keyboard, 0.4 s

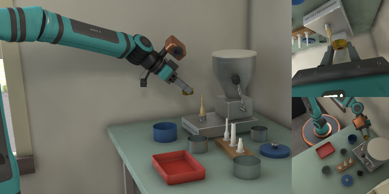R 130 339 1360, 74 67 6, -8 0 100, 39. Camera 495, -1 26 97, 100 5 0

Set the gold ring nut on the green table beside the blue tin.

> a46 f69 w24 e1 j4 x39
